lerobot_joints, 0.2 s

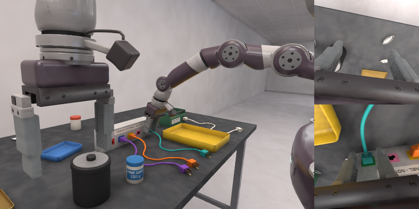R joints -9 64 7 51 -4 39 10, 683 -103 43, 33 1 -94, -2 100 0, 40. L joints 35 21 8 96 0 55 -35, 395 421 200, 0 0 -100, 0 100 0, 94. Torso joints 718. Base. Camera 148 557 321, 59 -78 -19, -79 -61 3
{"right_j1.pos": -8.6, "right_j2.pos": 64.2, "right_j3.pos": 6.9, "right_j4.pos": 51.0, "right_j5.pos": -3.6, "right_j6.pos": 38.6, "right_j7.pos": 10.1, "right_grip.pos": 42, "left_j1.pos": 34.8, "left_j2.pos": 20.8, "left_j3.pos": 8.0, "left_j4.pos": 96.1, "left_j5.pos": 0.0, "left_j6.pos": 55.0, "left_j7.pos": -34.8, "left_grip.pos": 100, "t1.pos": 717.6, "forward.pos": 0.0, "left.pos": 0.0, "turn_left.pos": 0.0}

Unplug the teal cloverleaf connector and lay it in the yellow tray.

{"right_j1.pos": -8.6, "right_j2.pos": 65.1, "right_j3.pos": 6.9, "right_j4.pos": 50.4, "right_j5.pos": -3.6, "right_j6.pos": 37.9, "right_j7.pos": 10.1, "right_grip.pos": 42, "left_j1.pos": 34.8, "left_j2.pos": 20.8, "left_j3.pos": 8.0, "left_j4.pos": 96.1, "left_j5.pos": -0.1, "left_j6.pos": 55.0, "left_j7.pos": -34.7, "left_grip.pos": 100, "t1.pos": 717.6, "forward.pos": 0.1, "left.pos": 0.1, "turn_left.pos": 0.0}
